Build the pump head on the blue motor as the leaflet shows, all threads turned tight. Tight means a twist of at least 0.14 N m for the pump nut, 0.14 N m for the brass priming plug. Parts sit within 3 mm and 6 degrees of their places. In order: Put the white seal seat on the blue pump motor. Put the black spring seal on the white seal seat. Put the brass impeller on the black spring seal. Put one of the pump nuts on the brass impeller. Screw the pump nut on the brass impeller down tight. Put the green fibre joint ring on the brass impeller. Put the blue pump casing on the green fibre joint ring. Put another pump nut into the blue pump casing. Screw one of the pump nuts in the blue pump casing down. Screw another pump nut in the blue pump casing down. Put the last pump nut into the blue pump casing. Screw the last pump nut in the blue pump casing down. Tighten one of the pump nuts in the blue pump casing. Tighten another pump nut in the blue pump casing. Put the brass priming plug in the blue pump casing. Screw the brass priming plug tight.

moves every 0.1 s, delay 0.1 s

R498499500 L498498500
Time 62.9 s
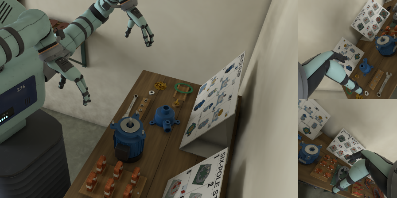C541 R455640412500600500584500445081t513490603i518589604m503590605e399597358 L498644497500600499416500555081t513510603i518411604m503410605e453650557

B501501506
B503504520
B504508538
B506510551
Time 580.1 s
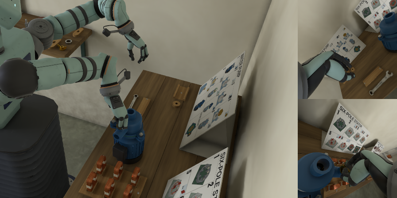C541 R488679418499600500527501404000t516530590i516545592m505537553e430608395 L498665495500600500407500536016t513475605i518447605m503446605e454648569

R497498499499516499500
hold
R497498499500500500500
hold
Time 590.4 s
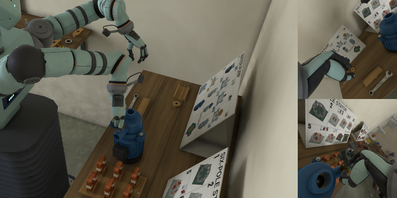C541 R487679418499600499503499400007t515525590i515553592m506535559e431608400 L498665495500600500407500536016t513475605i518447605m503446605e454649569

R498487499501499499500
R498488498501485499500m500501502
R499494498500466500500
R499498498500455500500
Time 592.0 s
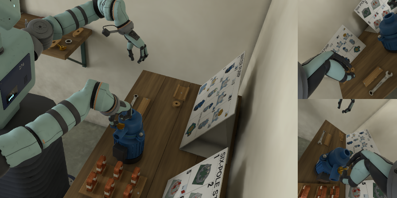C541 R488675418501600499561501579007t515525591i515553592m506537562e422639350 L497665495500600500407500536016t513475605i518447605m503446605e454649569

R499499502501453501500
R498499502501453501500
R498499502501453501500
R498504502500467501500
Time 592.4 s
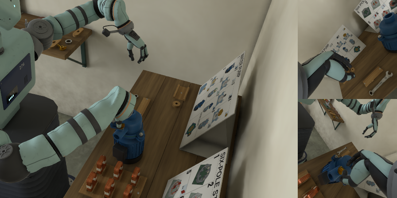C541 R488675419500600500494500600007t515525591i515553592m506537562e432647359 L498665495500600500407500536016t513475605i518447605m503446605e454649569

R498510501500486500500
R498509500
hold
hold
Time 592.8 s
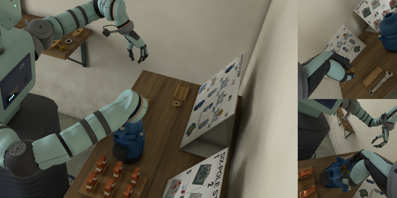C541 R488679419501600501481500598007t515525591i515553592m506537562e434649361 L497665495500600500407500536016t513475605i518447605m503446605e454649570

R498499500
hold
hold
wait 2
R498499498
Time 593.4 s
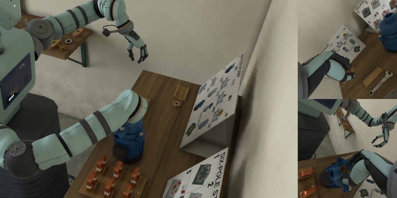C541 R488679419500600500481500598007t515525591i515553592m506537562e434649361 L498665495500600500407500536016t513475605i518447605m503446605e454649569

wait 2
Ri500499500
R499498500t500504500i501495500
hold
Rt500504500i501495500
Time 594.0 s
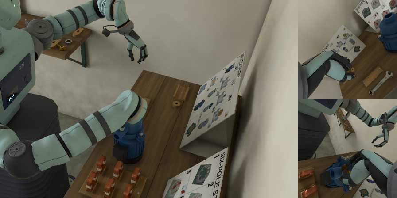C541 R488679419500600500481500598005t515527591i515551592m506537562e434649361 L498665495500600500407500536016t513475605i518447605m503446605e454649569

Rt500503500i500495500
Ri500495500
Rt500503500i499500500
Rt500499499i500499499
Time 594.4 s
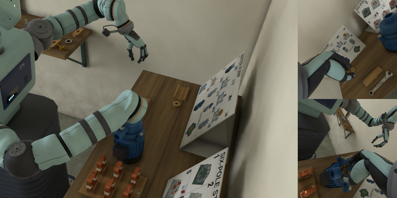C541 R488679419500600500481500598000t515530591i515547592m506537562e434649361 L497665495500600500407500536016t513475605i518447605m503446605e454649569

Rt500502498i501496497m500500499
Rt500504497i501493496m500500497
R498499499500501500500
R498499499500515500500i501494497m500500497
R499499498500534500500t501505498m500500497
R499499497500544500500t501506497i501494497e478488477
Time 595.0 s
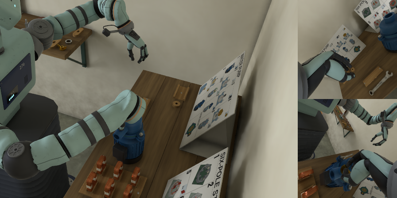C541 R488679419500600500499500600000t514530590i516545591m506537559e430649356 L498665495500600500407500536016t513475605i518447605m503446605e454649569

R499498497500547500500m500500497
R499499497500548499500i501493496
R499499497500548499500m500500498
R499499497501547499500m500500498
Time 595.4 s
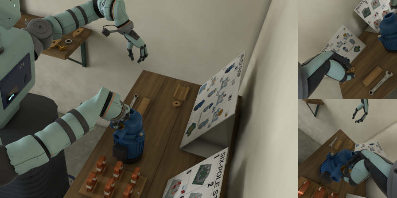C541 R488679419500600499565501576000t514531589i516546592m506537555e421639350 L497665495500600500407500536016t513475605i518447605m503446605e454649569

R498499496501547499500m500500498
R498498496500548500500
R498498496500548500500m500501499
R497498496500548499500
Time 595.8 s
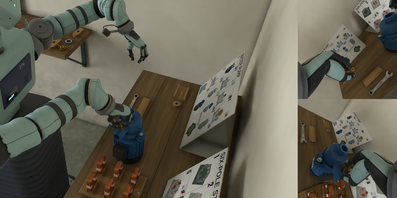C541 R488679418499600500599501514000t515531589i516546592m506537553e422627355 L498665496500600500407500536016t513475605i518447605m503446605e454649569

R497498497499548499500
R497498497499548499500
R497498498499548500500
R497498498499548500500
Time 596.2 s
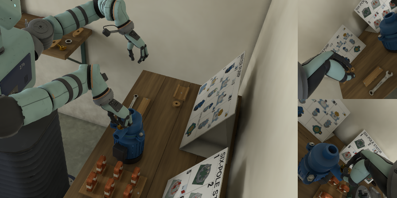C541 R488679418500600500583501444000t516531589i516546591m506538553e427614373 L498665495500600500407500536016t513475605i518447605m503446605e454649569

R496498498499548500500
R496498498499547500500
R497498499499546500500
R497498499499532499500
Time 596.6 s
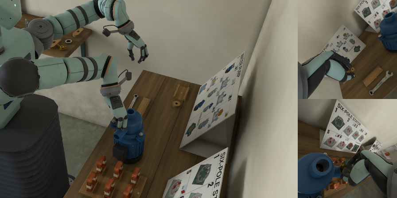C541 R487679418499600500524500403000t516530590i516545591m506538553e431608395 L498665495500600500407500536016t513475605i518447605m503446605e454649569

R498498499500513499500
R498498498
hold
R498499499500500500500
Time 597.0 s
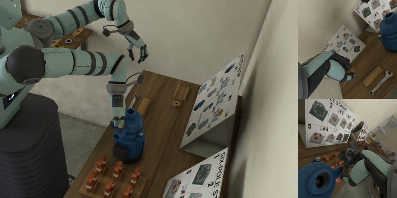C541 R487679418500600500503500400000t516529590i516545591m506538553e431608399 L498665495500600500407500536016t513475605i518447605m503446605e454649569

hold
hold
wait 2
R498499499500500500500
hold
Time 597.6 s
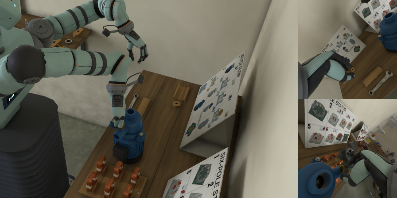C541 R487679418499600499503499400000t516529590i516545591m506538553e431608400 L498665495500600500407500536016t513475605i518447605m503446605e454649569

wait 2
Rt500505498i501497498
Rt500501500i500499500
Rt500499500i500501500
Rt500498500i500502500
Rt500498500i500503500
Rt500497500i500503500
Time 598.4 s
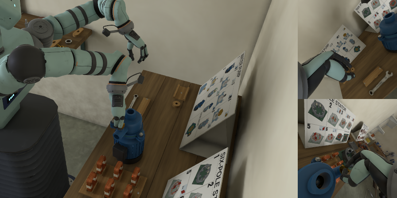C541 R487679418499600499502499400002t516528590i516546591m506538553e431608400 L498665495500600500407500536016t513475605i518447605m503446605e454649569

Rt499495500i499504500
Rt499496500
Rt499499500i499504500m500499504
Rt500502500m500500505
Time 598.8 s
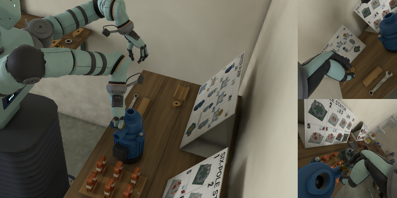C541 R487679418499600499503499400008t515523590i515550591m506538553e431608400 L498665495500600500407500536016t513475605i518447605m503446605e454649569

R499496499t500502500i500503500m500500505
R498489499501499499500m499500505
R498487498501491499500
R499492498500473500500m500499503
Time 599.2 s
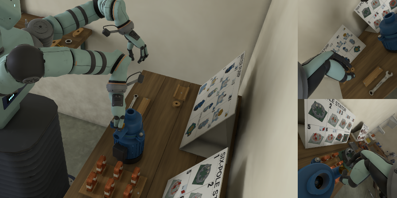C541 R487677418500600500505500400008t515525590i515553591m505537560e430606398 L498665495500600500407500536016t513475605i518447605m503446605e454649569

R499497498500459501500
R499499499500454500500
R500499499501453500500m500500501
R500499499501453500500
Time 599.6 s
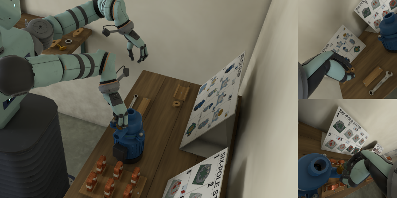C541 R488676418500600499562500422007t515525590i515554591m506536562e427610378 L497665495500600500407500536016t513475605i518447605m503446605e454649569

R500499499501453500500
R500499500501452500500
R499499500501452500500
R499499499501453500500
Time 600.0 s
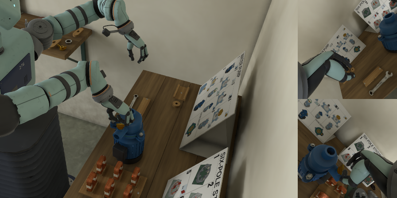C541 R488675418500600499599500484007t515525590i515554591m505537562e422622358 L498665495500600500407500536016t513475605i518447605m503446605e454649569

R499499500501453500500
R500500500501453500500
R500500500501452501500
R499499501501452501500
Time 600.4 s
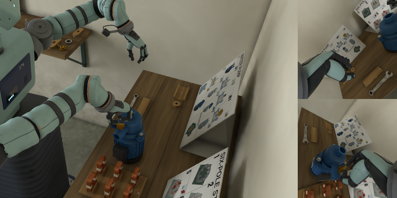C541 R488675418500600498585501553007t515525590i515554591m505537562e420635350 L497665495500600500407500536016t513475605i518447605m503446605e454649569

R499499502502453501500
R499500502502453501500
R499500502501452501500
R498499502500452501500
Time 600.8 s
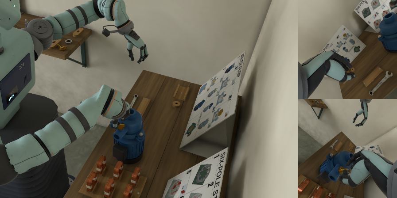C541 R488676418501600500527500596007t515525590i515554591m505537562e428645354 L498665495500600500407500536016t513475605i518447605m503446605e454649569

R498501502501460501500
R498508501501479500500
R498510500
R497505500
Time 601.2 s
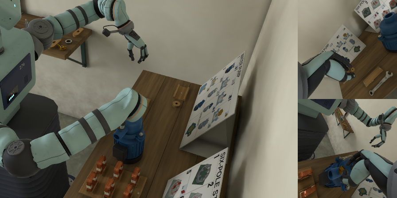C541 R488678419501600501481499598007t515525590i515554591m505537562e433649360 L498665495500600500407500536016t513475605i518447605m503446605e454649569

R497501500499500501500
hold
hold
hold
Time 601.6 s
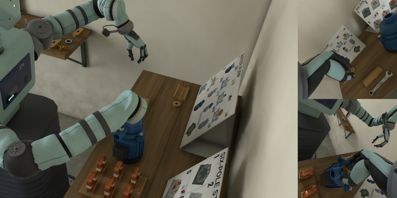C541 R488679419500600500481500598007t515525590i515554591m505537562e434649361 L497665495500600500407500536016t513475605i518447605m503446605e454649569

Rt500501500i500499500
Rt499504500i500495500
hold
Rt500503500i501495500
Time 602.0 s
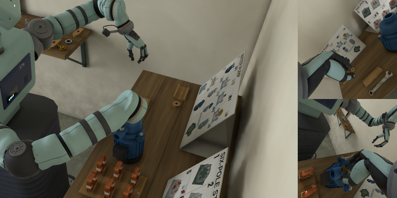C541 R488679419500600500481500598003t514528590i515550592m505537562e434649361 L497665495500600500407500536016t513475605i518447605m503446605e454649570

Rt500502500i500495500
Rt500502500i500495500
Rt500502500i500495500
Rt500499500i500499500
R499499499t501501499i501497498
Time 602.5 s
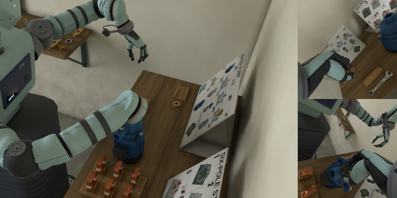C541 R488679419500600500481500598000t515529590i516546592m505537562e434649361 L497665495500600500407500536016t513475605i518447605m503446605e454649569

Rt501505497i501495496m500500497
R499499499500501500500t501507496i502493495
R499498499500517500500i501493496
R499498498500536499500t500507497i501492496m500500497
R499498497500545499500e476488475
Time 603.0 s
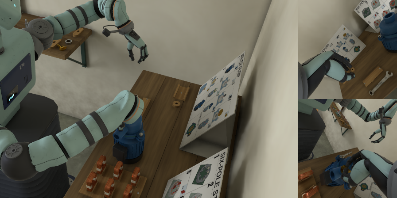C541 R488679419500600499508501600000t515531590i516545592m505537559e430649356 L498665495500600500407500536016t513475605i518447605m503446605e454649569

R499499497500547500500t501507497m500500497
R499499497501548500500m500500497
R499499497501548499500
R499499496500548499500
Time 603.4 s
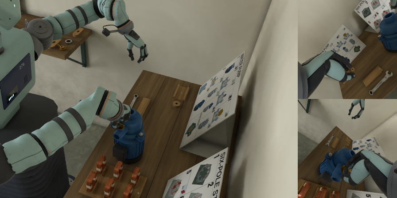C541 R488679419500600499573500569000t515531590i516546592m506537555e421639349 L498665495500600500407500536016t513475605i518447605m503446605e454649569

R498499496500548500500m500500498
R498499496500548500500
R498499496500548499500
R497499496500548499500
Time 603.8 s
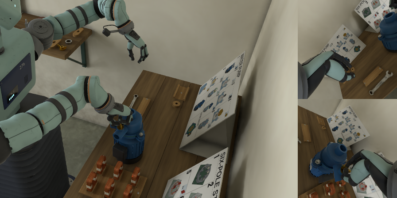C541 R488679419499600500600501503000t515531590i516546592m506537554e422626356 L498665496500600500407500536016t513475605i518447605m503446605e454649569

R497499496500548499500t500506497m500501499
R496499497499548500500
R496499497499548500500
R496499497499548500500
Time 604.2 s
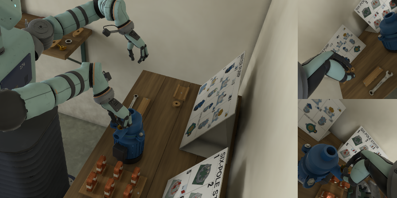C541 R488679418500600501576501435000t516531590i516546592m506538553e428614374 L498665495500600500407500536016t513475605i518447605m503446605e454649569

R496498497499548500500
R496498498499547500500
R496499498499546500500
R496498498499531500500
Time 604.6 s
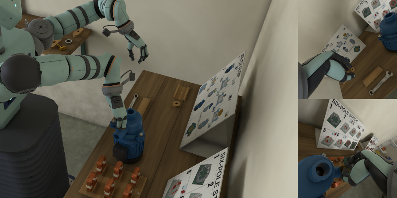C541 R488679418499600500523500403000t516530590i516545592m506538553e430609390 L498665495500600500407500536016t513475605i518447605m503446605e454649569

R497498499500512499500e502499516
R497498498
hold
R498498499500500500500
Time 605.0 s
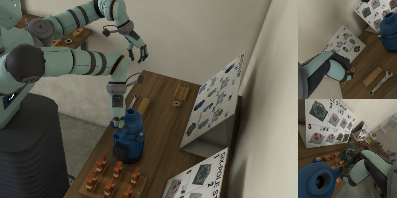C541 R488679418500600500503500400000t516529590i516544592m506538553e431607399 L498665495500600500407500536016t513475605i518447605m503446605e454649569

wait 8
Rt499504498i501496497
Rt500501500i500499500
Rt500499500i500501500
Rt500498500i500502500
R498499499t500498500i500503500
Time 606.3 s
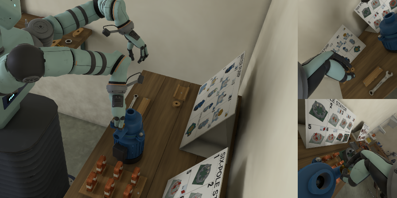C541 R488679418500600500503500400001t516528591i516545592m506538553e431607400 L498665495500600500407500536016t513475605i518447605m503446605e454649569

Rt500497500i500503500
Rt499495500i499507500m500499503
Rt499496500m500499506
Rt499499500m500499507
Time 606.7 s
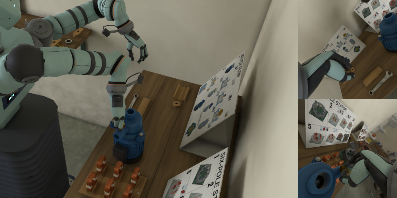C541 R487679418500600500503500400008t515524591i515552592m506537555e431608400 L498665495500600500407500536016t513475605i518447605m503446605e454649569

Rt499502500
R498495499i500501499m500500504
R498489499
R498488498500490500500
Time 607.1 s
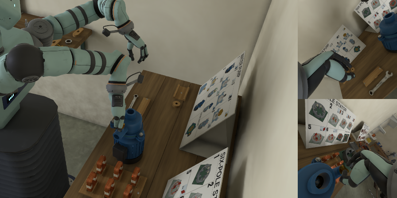C541 R487677418500600500503500400007t514525591i515553591m506536561e430607400 L498665495500600500407500536016t513475605i518447605m503446605e454649569

R498493498500471500500m500500501
R499497498500458500500
R500498498500454500500
R500499499500453500500
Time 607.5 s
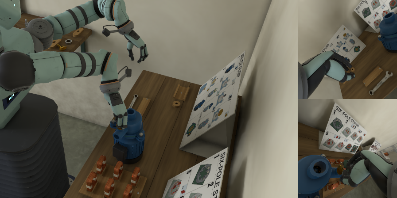C541 R488676418500600499556500417007t514526591i515554591m506536562e427607384 L497665495500600500407500536016t513475605i518447605m503446605e454649569

R500499500501452500500
R500499500501452500500
R499499500501453500500
R499499499501453500500
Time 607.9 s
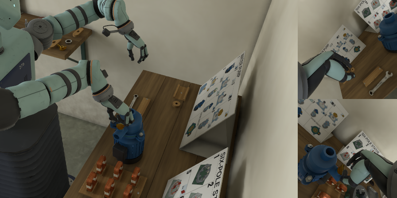C541 R488676418500600499597500476007t514526591i515554591m506536562e423618363 L498665495500600500407500536016t513475605i518447605m503446605e454649569

R500499499501453500500
R499499500501453500500
R499499501501453501500
R500499501501452501500
